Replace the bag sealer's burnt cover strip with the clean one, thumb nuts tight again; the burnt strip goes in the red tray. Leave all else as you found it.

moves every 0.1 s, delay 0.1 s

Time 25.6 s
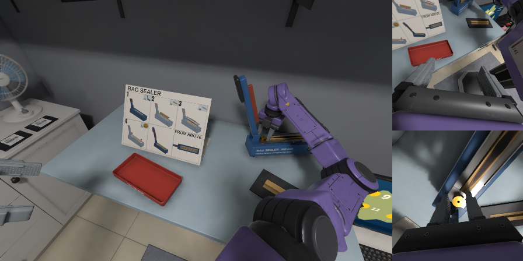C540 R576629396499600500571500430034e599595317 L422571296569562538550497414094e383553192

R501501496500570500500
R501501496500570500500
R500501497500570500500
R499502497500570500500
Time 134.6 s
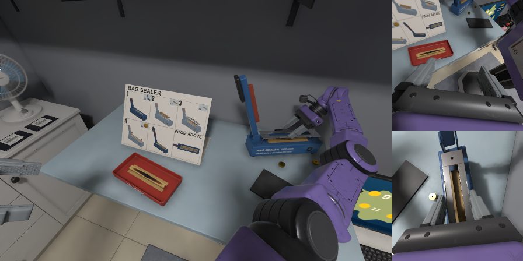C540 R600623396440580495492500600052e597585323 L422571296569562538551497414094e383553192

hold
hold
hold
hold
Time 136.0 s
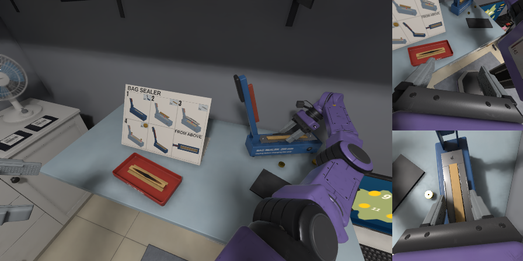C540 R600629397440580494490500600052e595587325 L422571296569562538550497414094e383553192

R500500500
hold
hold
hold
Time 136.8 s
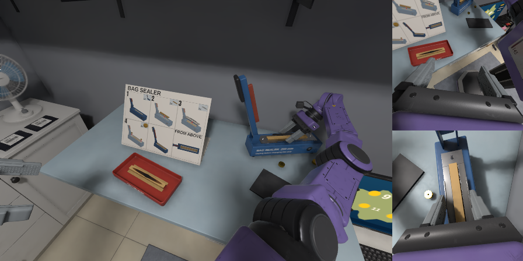C540 R600630397440580494490500600052e595587325 L422571296569562538550497414094e383553192

hold
hold
R500501500
R500494500
R500485499500501500500
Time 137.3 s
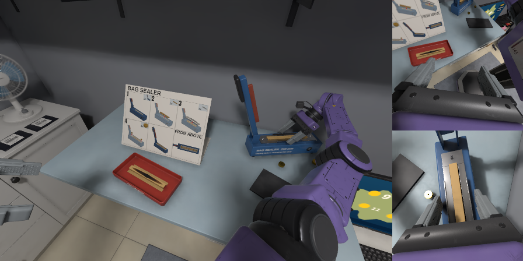C540 R600630397440580494490500600070e595587325 L422571296569562538550497414094e383553192

R503476497500504498500
R507472492500510495500
R515477484500519489500
R523484474499529483500
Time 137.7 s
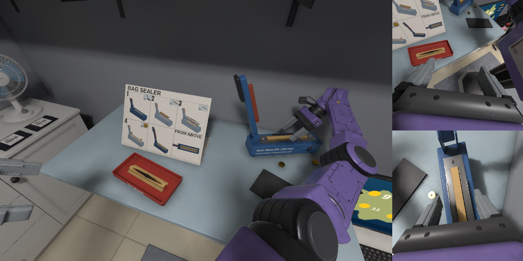C540 R601623396442581497495500600070e598586322 L422571296569562538550497414094e383553192

R532495466496539478500
R538502460493545476489
R542516462490546476500
R543530467487544479488
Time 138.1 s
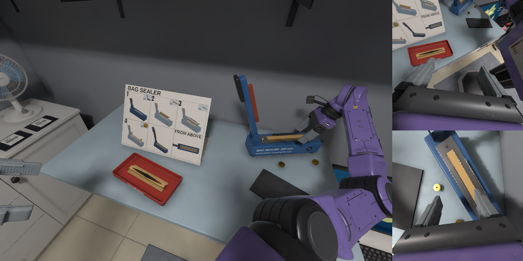C540 R611619386464593513535500594061e604597304 L422571296569562538550497414094e383553193

R541543476487538483500
R537550485488531487491
R531548491490523491500
R525543494491518493500
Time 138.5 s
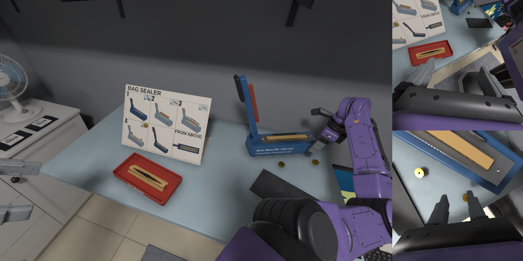C540 R625631376492599510574499567040e605603295 L422571296569562538550497414094e383553193

R518533495493513495500
R512523497495509496500
R507513498497505498500
hold
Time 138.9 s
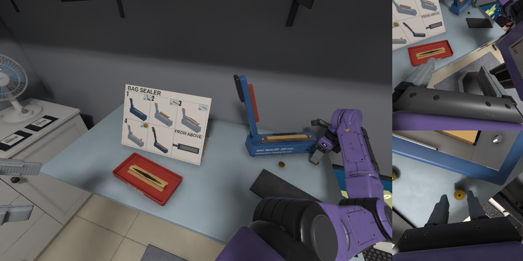C540 R633643375500600501585500552040e603606297 L422571296569562538550497414094e383553192

hold
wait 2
R500503500
R500505501501500500500
R500507501
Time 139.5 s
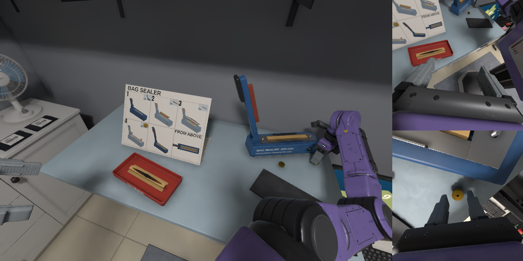C540 R633645374500600500586500551040e603606298 L422571296569562538550497414094e383553192

R500508500
R500508500
R500508500
R500506500
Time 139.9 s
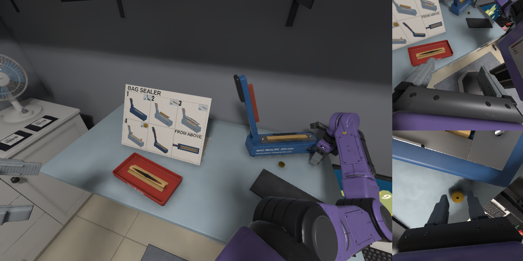C540 R633647375500600501586499551040e602607297 L422571296569562538550497414094e383553192

R500504500
hold
hold
R500501500500500500476
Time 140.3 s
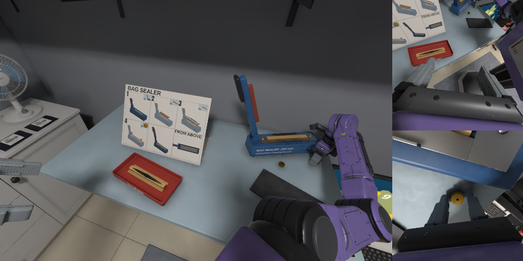C540 R633648375500600501586499551040e602608297 L422571296569562538550497414094e383553192

hold
hold
hold
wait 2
R500491500500501500500
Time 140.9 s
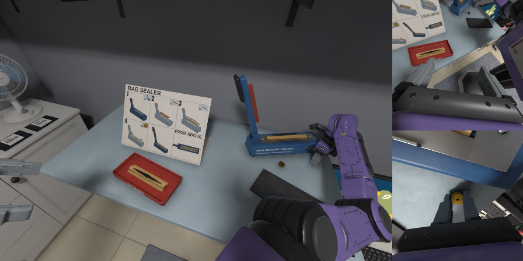C540 R633648375500600501586499551026e602608298 L422571296569562538550497414094e383553192

R500480502500504500500
R500466506500513500500
R499460512500524500500
R499456520500539500500
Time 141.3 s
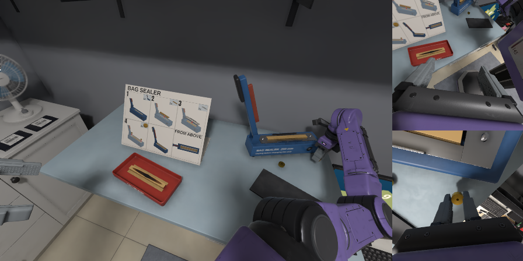C540 R633641376500600501590499543026e603606298 L422571296569562538550497414094e383553192

R499455527500550500500
R499459531500558500500
R499465532500561500500
R499474532500561499500
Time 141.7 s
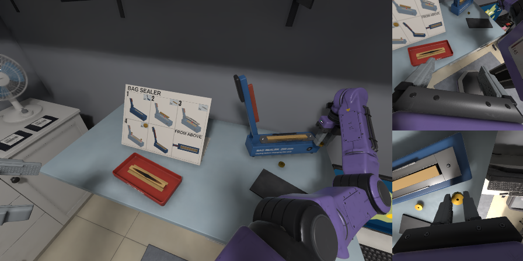C540 R633626385500600500599500485026e602597309 L422571296569562538550497414094e383553192

R499481531500560499500
R500488529500556499500
R500494525501549499500
R500505518501536499500
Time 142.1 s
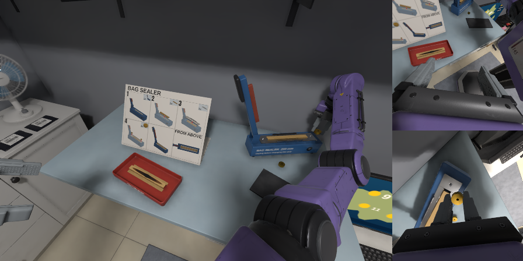C540 R633619395500600499566500425026e596590323 L422571296569562538551497414094e383553192

R500515512501523499500
R500521506500511500500
R500520503
R500514501500501500500
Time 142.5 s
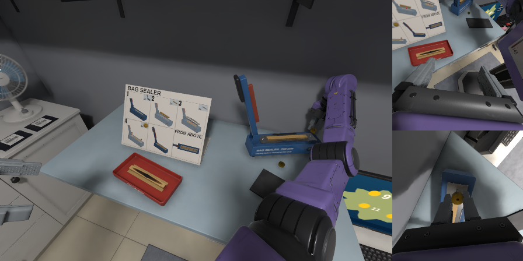C540 R633623399500600499543499410026e592587328 L422571296569562538551497414094e383553192

hold
hold
R500501499
hold
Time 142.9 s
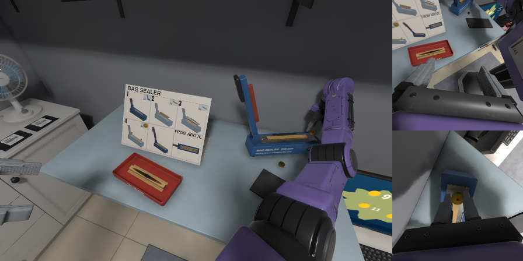C540 R633625399500600500542499409026e592589328 L422571296569562538550497414094e383553192

hold
R500503500
R500505500
R500506500
R500506500
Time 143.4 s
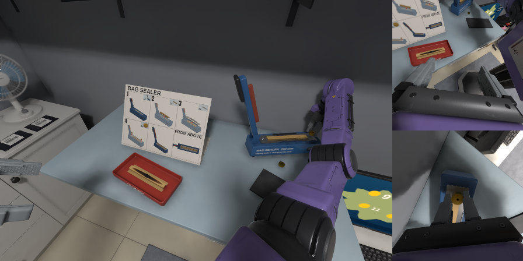C540 R633626399500600499542499409026e592589328 L422571296569562538550497414094e383553192

R500506500
R500506500
R500506500
R500506500
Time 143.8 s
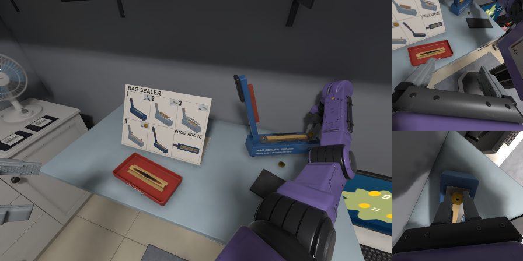C540 R633628399500600500542500409026e592590328 L422571296569562538550497414094e383553192

R500501500
hold
hold
hold
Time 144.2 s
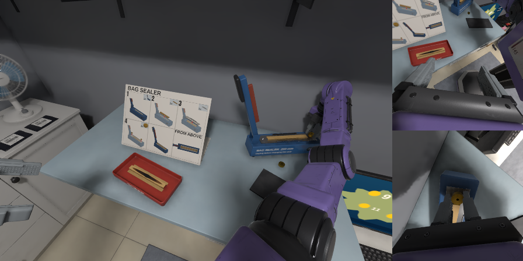C540 R633628399500600500543500409025e592590328 L422571296569562538550497414094e383553192

hold
hold
R500501499501524500500
R500501499501548500500
R500501499501567500500
